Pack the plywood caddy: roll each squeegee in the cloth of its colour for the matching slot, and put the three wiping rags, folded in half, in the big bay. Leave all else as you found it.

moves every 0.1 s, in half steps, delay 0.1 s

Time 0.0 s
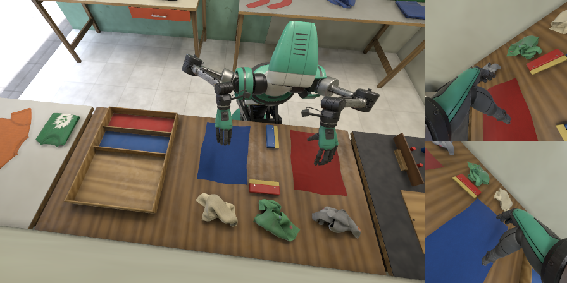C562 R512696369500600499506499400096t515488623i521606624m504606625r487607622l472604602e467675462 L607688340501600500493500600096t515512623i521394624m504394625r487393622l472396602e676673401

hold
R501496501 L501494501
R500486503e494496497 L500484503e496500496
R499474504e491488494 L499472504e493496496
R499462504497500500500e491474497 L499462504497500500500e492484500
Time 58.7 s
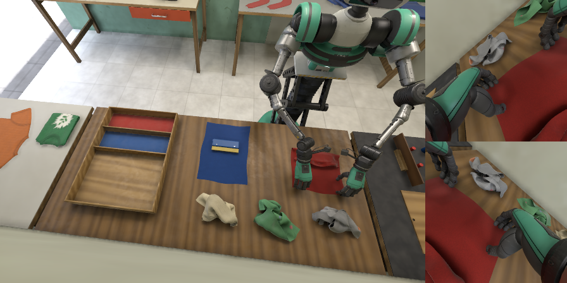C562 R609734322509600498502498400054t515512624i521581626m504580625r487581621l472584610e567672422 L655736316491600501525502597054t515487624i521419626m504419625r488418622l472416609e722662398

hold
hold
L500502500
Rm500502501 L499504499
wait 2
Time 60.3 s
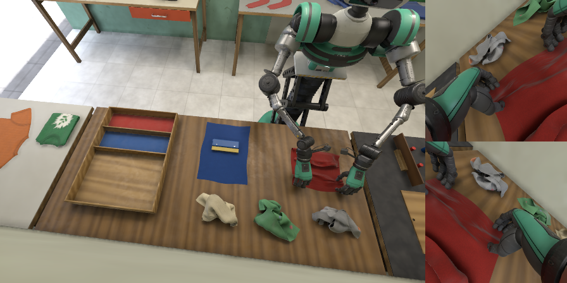C562 R609734323509600498502498400035t514520624i521569626m504572625r488570621l472576610e566672423 L656736317491600501525502597034t515479624i521431626m504430625r488430622l472426609e723662399

R499506504t500505500i500494500m500496500r500495500l500496500 Lt500495500i500507500m500505500r500505500l501505500
R497506506t500505500i500494500m500495500r500496500l501495500 L501504504i500507500m500505500r500505500l501505500
R497506506t500505500i500494500m500495500r500495500l501495500 L501504504t500495500i500507500m500505500r500505500l500505500
R497506506t500505500i500494500m500496500r500495500l500495500 L501504504t500495500i500507500m500505500r500505500l500505500
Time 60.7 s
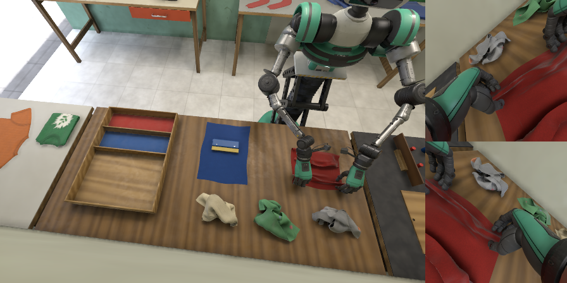C562 R609734324509600498502498400023t515526624i521561626m504566625r488564621l472570610e565672424 L656736318491600501525502597023t515476624i521440626m504436625r488436622l473432609e724662399

R497506506t500505500i500494500m500496500r500495500l500495500 L501504504t500495500i500507499m500505500r500505500l500505500
R499506504t500505500i500494500m500496501r500495500l500494500e493496502 Lt500494500i500507499m500505500r500505500l500506500
R499506504t500505500i500493500m500496501r500495500l500494500 L501504504t500494500i500506499m499505500r500505500l500506500
R499506504t500506500i500493499m500496500r500495500l500494500 Lt500494500i500505500m499505500r500505500l500506500
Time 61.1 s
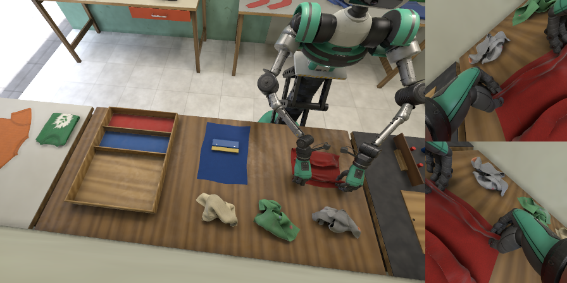C562 R609734325509600498502498400012t515531625i521554626m504561625r488558621l472563610e564672424 L656736319491600500525502597011t515471625i521448625m505442625r488442622l472439609e724662399

R497506506t500506500i500493498m499495500r500495500l500494500 L503504503t500494500i500504499m500505500r500505500l500506500
R497506506t500506499m499495500r500495500l500494500 L503504503t500493500i500503499m500505500r500505500l500506500
R497506506t500506499m500496500r500495500l500494500 L503504503t500493499m500505500r500506500l500506500
Rt500506499m500496500r500495500l500494499 L503504503t500492499m500505500r500506500l501506500
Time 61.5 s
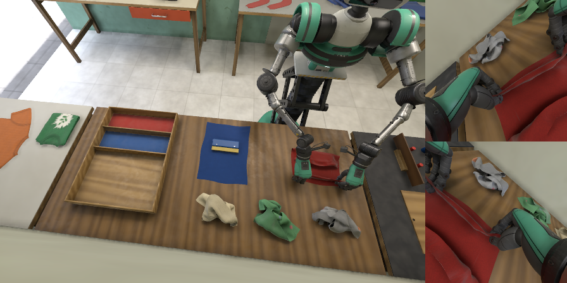C562 R610734326509600498502498400002t515536625i521549625m504555625r487552622l472556610e564672425 L656736319491600500525502597001t515465625i521451625m504448625r488448622l472446610e725662399

Rm500496500r500496500l500494499 L501504501m500505500
Rt500501500i499500500 Lt501485495i499506498m500502498
Rm500495500 Lt503473489i498513495m501506497
Lt504464482i498519491m501508495
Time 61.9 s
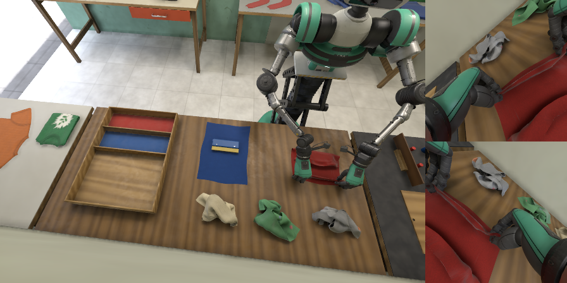C562 R610734326509600498502498400000t515536625i521551626m504552625r487547622l472550609e563672425 L656736320491600500525502597000t515462625i521450626m504451625r488453622l473451610e725662400

Rm500495500
Rt500510497i500495498m500499499
Rt502523491i499488495m501497497 Lt505466483
Rt503534485i498482492m501494496
R497500503500500500500t504535483i498481491m501492496 L503498500499500499500
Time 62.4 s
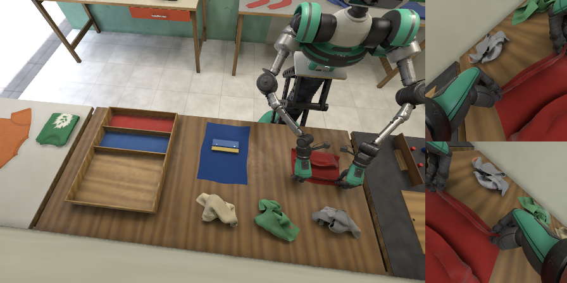C562 R610734326509600498502498400000t516537625i521551626m504550625r487547622l472549609e563672425 L656736320491600500525502597000t515461625i521449626m504452625r488453622l473451610e725662400

R497494503 L503490500
R497484503497500500500 L504482501497500500500
R497476506494500500500 L504472504496498501500
R497468511494500500500 L506466508494498500500
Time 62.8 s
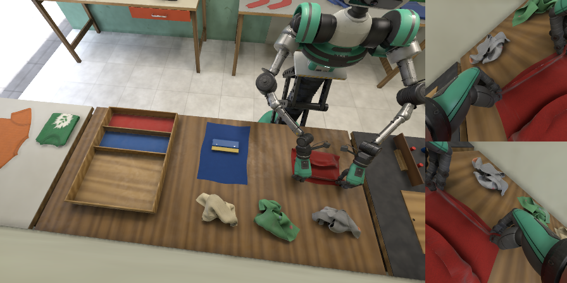C562 R609732327509600497502497400000t516538625i521551626m505551626r487547622l472549609e561672426 L656734320491600499525503597000t515461625i521449626m504452625r488453622l473451610e728661400

R499464516494502500500 L504462513493500502500e527484504
R500462520494502500500 L506462517493500502500
R500462523492500500500 L505462521493500502500
R499464527492500500500 L505462527493500502500
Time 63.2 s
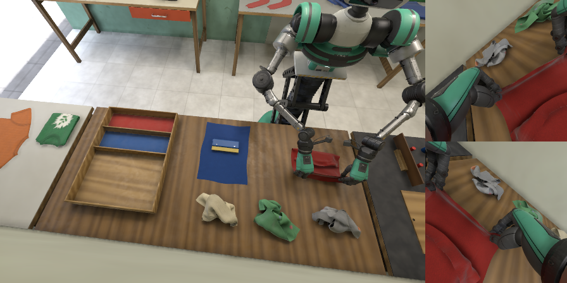C562 R610725330509599492502492400000t516538625i521551626m505551626r487547622l472549609e557671429 L657726323490599494524508597000t515461625i521449626m504452625r488453622l473451610e734659401

R499464530493500499500 L506464528493498502500
R500470531494502500500 L506470531493498502500
R500476534493502502500 L506476534493500502500
R502480535492500500500 L506480537493500502500
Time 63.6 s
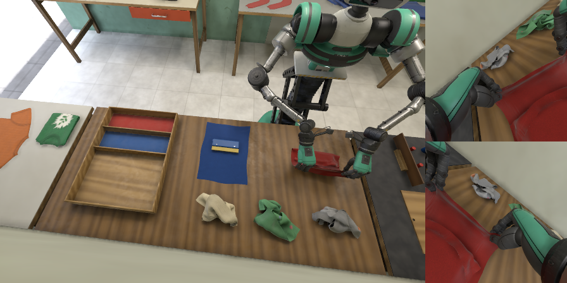C562 R610719335509599487501487401000t516538625i521551626m505551626r487547622l472549609e552671434 L657719328488599489524514596000t515461625i521449626m504452625r488453622l473451610e740658404

R501484540492500500500 L508484538493500502500
R501486542492500500500 L508486541493498502500
R503490545492502500500e475498529 L508490544492498500500e529498519
R502494544492502500500 L506494542490500502500
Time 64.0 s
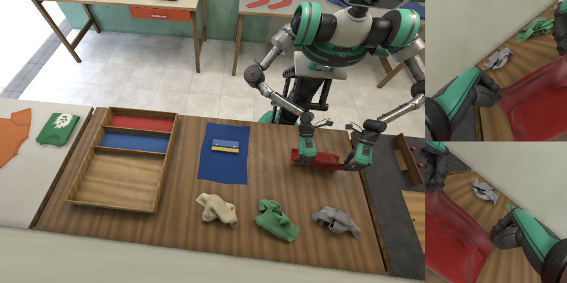C562 R611715343509598480501480402000t516538625i521551626m505551626r487547622l472549609e547672440 L658716336487598484523519596000t515461625i521449626m504451625r488453622l473451610e746659408

R501500542492500500500 L508502541492500503500
R502508541492500500500 L508510541492500503500
R502516541492500500500 L506516540492498500500
R502524541492502500500 L508524538492498500500
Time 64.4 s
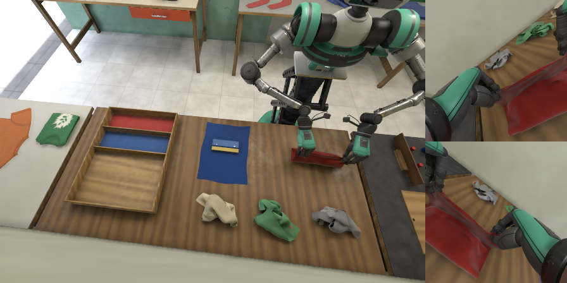C562 R612716351509596474500474403000t516537625i521551626m505551626r487547622l472549609e544673447 L659717345485596477522526594000t515461625i521449626m504451625r488453622l473451610e750661413

R502528538492502500500 L506528537493498502500
R502530535494500500500 L506530534493500502500
R500528531494500500500 L506530531493500502500
R500526525494500500500 L506528525
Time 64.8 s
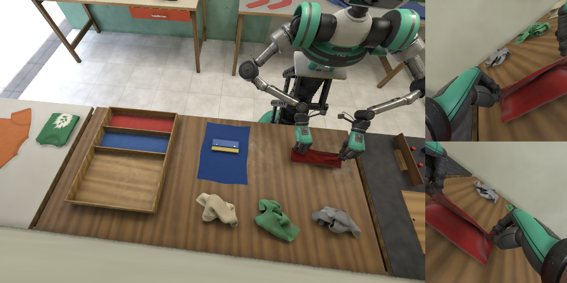C562 R613721359509595469500469405000t516537625i521551626m505551626r487547622l472549609e543675453 L660722352484595472521531593000t515461625i521449626m504451625r488453622l473451610e752665417

R500524520 L503526520496500501500
R499520516497502500500 L503522514
R499516510 L503516508497500500500e500502503
L504508504
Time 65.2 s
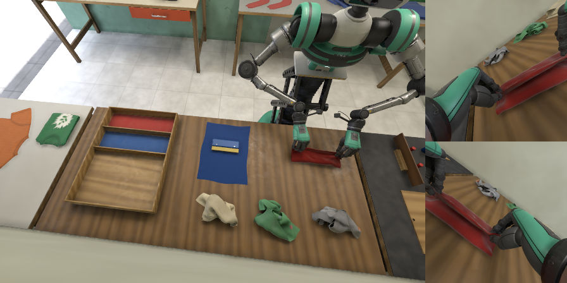C562 R613726362509594466499466406000t516537625i521551626m505551626r487547622l472549609e543677456 L660727355483594470521534592000t515461625i521449626m504451625r488453622l473451610e752667419

R499502501
hold
hold
R496504501506500500500 L501506501506500497500
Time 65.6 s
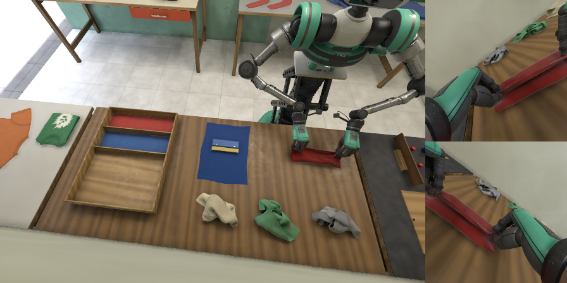C562 R614726363509594466499466406000t516537625i521551626m505551626r487547622l472549609e543677456 L661727356483594469521534592000t515461625i521449626m504451625r488453622l473451610e753666419

R497508503511498500500 L503508503511500497500
R497510503514498503500 L501510504514500497500
R497510503514498503500 L503510503514502497500
R499506501510500501500 L501506501
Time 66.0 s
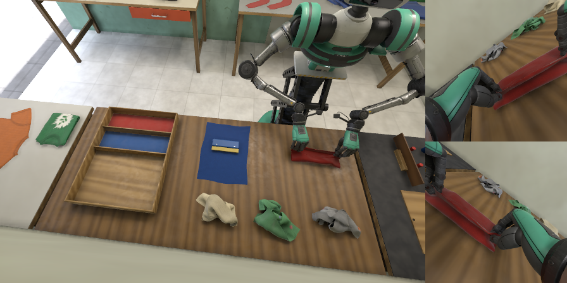C562 R613728364509596474500474403000t516537625i521551626m505551626r487547622l472549609e543676455 L661729357485596477522526594000t515461625i521449626m504451625r488453622l473451610e752665418

R499502501 L503502500503500497500
hold
L503500500501500499500
hold
